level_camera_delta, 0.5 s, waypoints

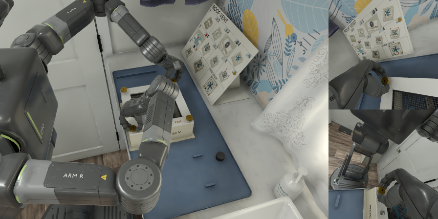R -97 709 565, 0 100 0, -96 0 27, 19, tips 15 29 124, 24 63 126, 6 63 126, -10 40 66, -21 39 59. L 51 709 823, 0 100 0, -68 0 -73, 20, tips 15 -29 124, 24 -64 125, 7 -63 125, -10 -40 66, -22 -39 60. Base. Camera 822, 1 74 68, 100 -2 0

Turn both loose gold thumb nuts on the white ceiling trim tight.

R500500500500500500484t501510498i499493498m500495498r500500494l501501495 L500500500500500500482t501486497i499506499m499507498r500500495l501499496 B500500500
